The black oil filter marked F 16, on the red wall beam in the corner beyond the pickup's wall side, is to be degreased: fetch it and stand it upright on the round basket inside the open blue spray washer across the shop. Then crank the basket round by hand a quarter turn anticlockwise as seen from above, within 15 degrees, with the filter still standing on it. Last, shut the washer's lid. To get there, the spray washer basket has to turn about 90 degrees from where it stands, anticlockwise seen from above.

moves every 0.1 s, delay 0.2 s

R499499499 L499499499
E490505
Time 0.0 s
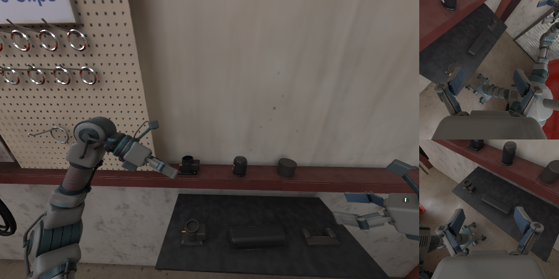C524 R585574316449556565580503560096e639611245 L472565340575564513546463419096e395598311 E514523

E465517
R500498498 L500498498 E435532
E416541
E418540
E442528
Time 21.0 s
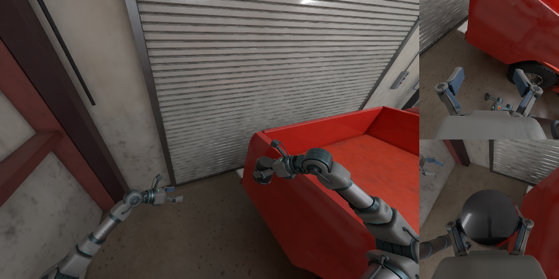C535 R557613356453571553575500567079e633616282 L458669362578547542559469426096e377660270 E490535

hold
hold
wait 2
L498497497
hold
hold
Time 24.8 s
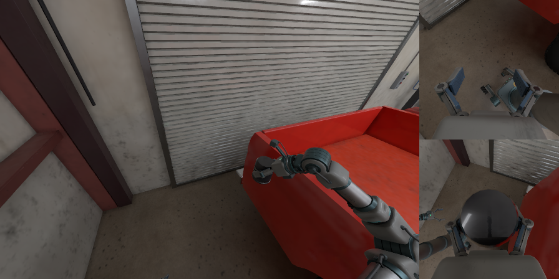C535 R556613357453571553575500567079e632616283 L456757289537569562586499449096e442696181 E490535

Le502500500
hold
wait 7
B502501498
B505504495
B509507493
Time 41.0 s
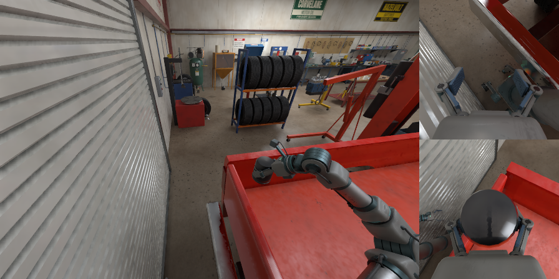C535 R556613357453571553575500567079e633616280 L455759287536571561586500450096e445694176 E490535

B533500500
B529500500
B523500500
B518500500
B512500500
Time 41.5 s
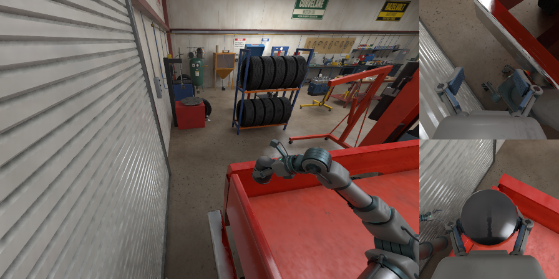C535 R556613357453571553575500567079e633616282 L455759287536571561586500450096e444694178 E490535

B507500500
hold
hold
hold
hold
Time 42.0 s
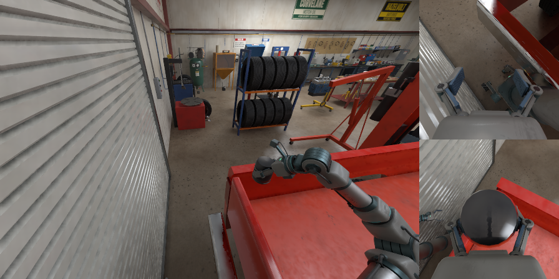C535 R556613357453571553574500567079e633616283 L455759287536571561586500450096e444694178 E490535

hold
hold
B503500500
B507500500
B512500500
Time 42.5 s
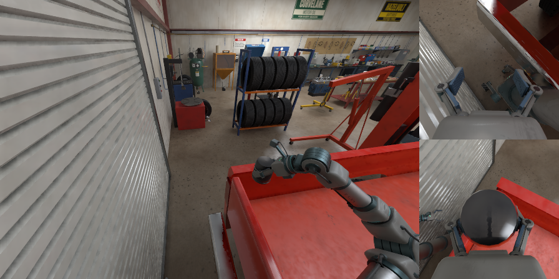C535 R556613357453571553575500567079e632616283 L455759287536571561586500450096e444694179 E490535

B518500500
B524500501
B529500501
B533500500
B538500500
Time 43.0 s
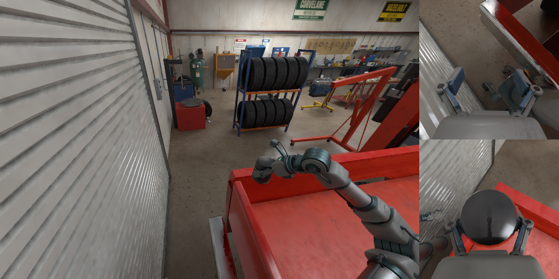C535 R556613357453571553575500567079e633616282 L455759288535570561587500450096e444694178 E490535

B542501501
B547501501
B551500501
B555500501
B558501501
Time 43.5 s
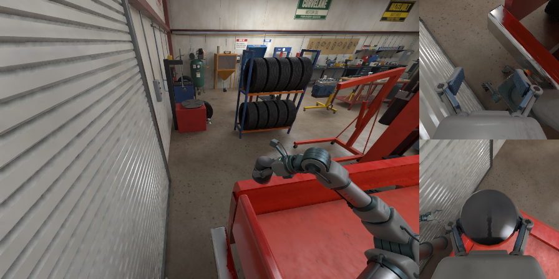C535 R556613357453571553575500567079e633616281 L455759288535570561587500450096e444694177 E490535

B561501501
B564500501
B567500501
B569500501
B570501501
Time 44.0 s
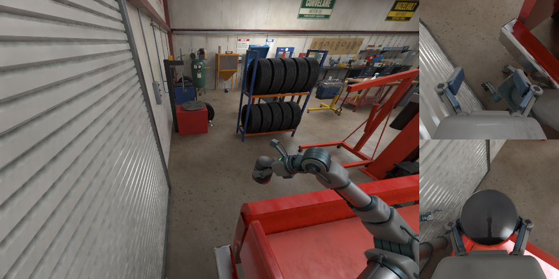C535 R556613357453571553575500567079e633616280 L455759288536570561586500450096e445694176 E490535

B571501501
B572500501
B573500501
B573501501
B572501501
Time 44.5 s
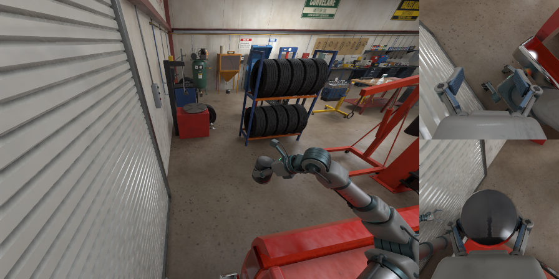C535 R556613357453571553575500567079e633616279 L455759287536571561586500450096e445694175 E490535

B572500501
B571500501
B569501501
B567501501
B565500501
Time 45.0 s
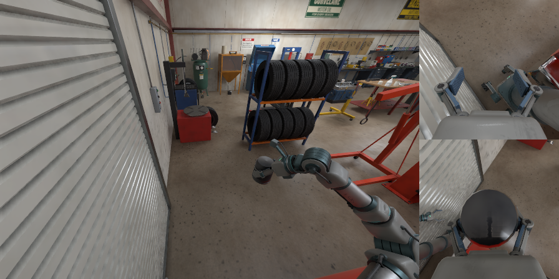C535 R556613357453571553575500567079e633616279 L455759287536571561586500450096e445694175 E490535

B562500501
B559501501
B556501501
B553500501
B549500501
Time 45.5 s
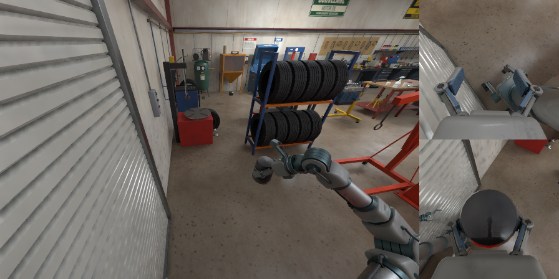C535 R556613357453571553575500567079e633616279 L455759287536571561586500450096e445694175 E490535

B544500501
B540500501
B535500501
B530501500
B525501500
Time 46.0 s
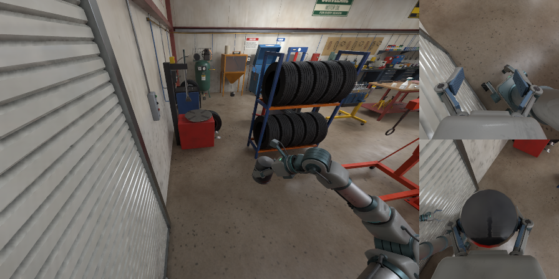C535 R556613357453571553575500567079e633616280 L455759287536571561586500450096e445694176 E490535

B520500500
B515500500
B510500500
hold
hold
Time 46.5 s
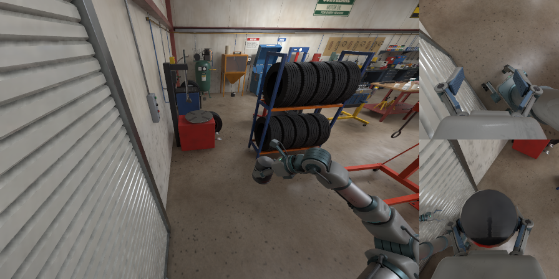C535 R556613357453571553574500567079e633616282 L455759287536571561586500450096e444694178 E490535

hold
hold
hold
hold
hold
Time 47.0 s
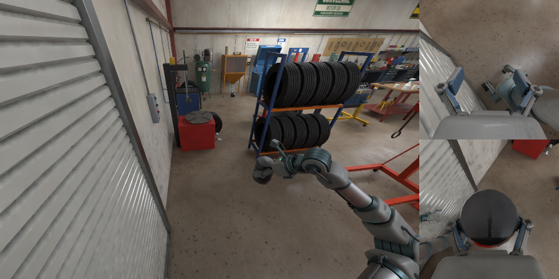C535 R556613357453571553575500567079e632616284 L455759287536570561586500450096e444694179 E490535

R498498498
R495501498500499500500
R491504500500497500500
R488507502500496500500
R485511503500496500500e497507508
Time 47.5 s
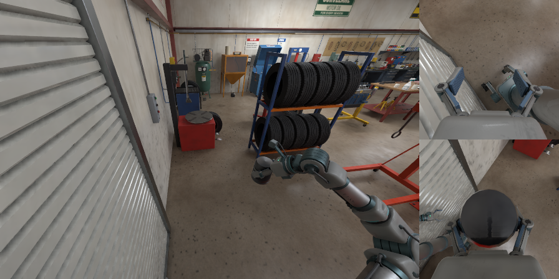C535 R555614358452571552574500568079e632616284 L455759287536571561587500450096e444694179 E490535

R482514503501495500500e496511510
R479517503501493500500e494511512
R476519503500492500500e493511514
R473522502500491500500e491515516 Le501500501
R470525501500491500500e489520517
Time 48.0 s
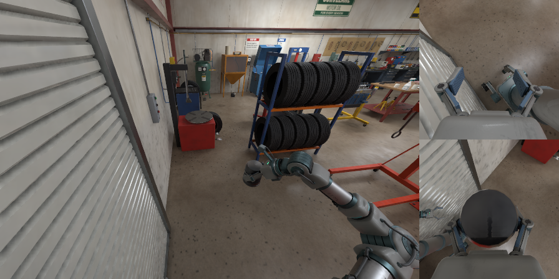C535 R547622360447571548567500574079e630620289 L455759287536571561586500450096e444694179 E490535

R467528499500490500500e486525519
R464531497501489500500e482531520
R461534494501488500500e478538520
R458538491500488500500e472544520
R456541487500488500500e468552516
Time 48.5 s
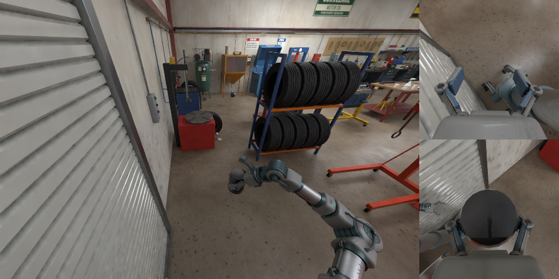C535 R528640361439570536550500587079e622633299 L455759287535571561587500450096e444694179 E490535

R455542483500489500500e462559510
R457542480500491500500e457563502
R460541478501494500500e454565492
R467540476e453564481
R475537476500502500500e455561471
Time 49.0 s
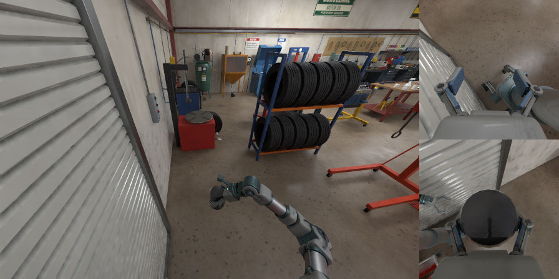C535 R505664354433570523532500595079e603662306 L455759287536571561587500450096e445694179 E490535

R485535479500506500500e459554462
R493532482500508500500e465546456
R500530483500509499500e470537452
R505529485500510499500e475530450
R508527486500510500500e479524450
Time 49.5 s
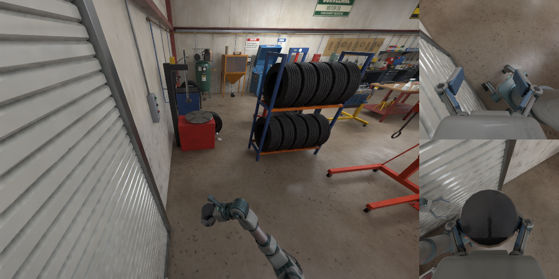C535 R496683344434570527538500593079e581694289 L456759287536571561586500450096e445694179 E490535

R510525486501509500500e482519452
R511522487501508499500e485513455
R511519488500508499500e487509459
R511517488500507500500e490506463
R510515489500506500500e492504467
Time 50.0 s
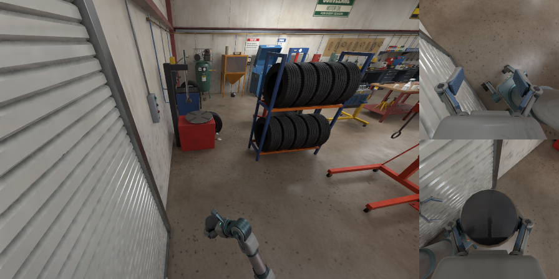C535 R502701337441571539555500583079e570707261 L456759287536570561586500450096e445694179 E490535

R509512491500505500500e493501473
R508508492500504500500e495500478
R506506493e496500484
R503503496500502500500
R502501498
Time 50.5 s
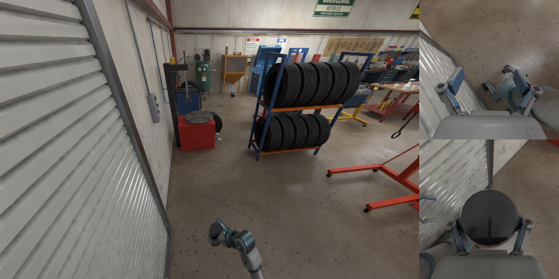C535 R507709332445571545563500577079e565708244 L456759288536570561586500450096e445694180 E490535

hold
R500498499
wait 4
R501498500
hold
hold
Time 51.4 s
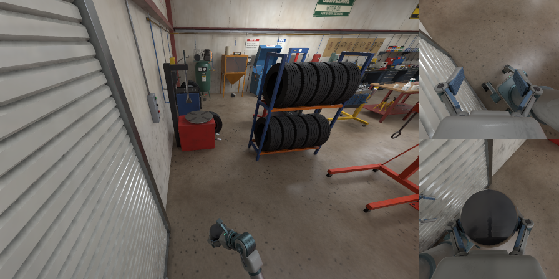C535 R508710332446571545564501577079e564708241 L456759288536570561586500450096e445694180 E490535

R500498500
hold
R500498499
B503499499
B507498497
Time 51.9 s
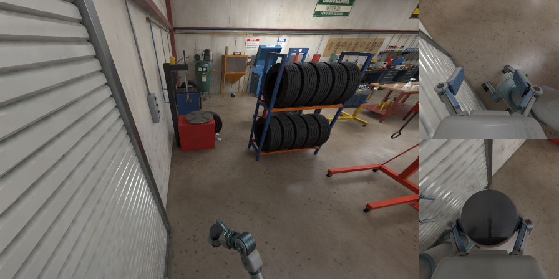C535 R508710332446571545564501577079e564708242 L456759288536570561586500450096e445694180 E490535

B512498496
B518497494
B523495492
B528494490
B532493489
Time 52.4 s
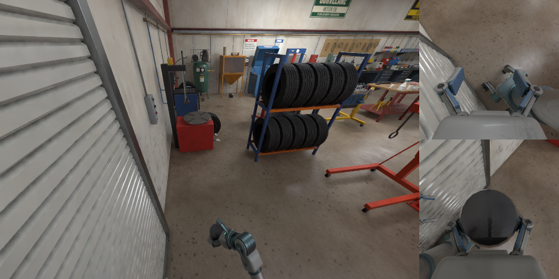C535 R508710333446571545564500577079e565708243 L456759288536570562587500450096e445694181 E490535

B537492487
B541491486
B545490484
B549489483
B553488482
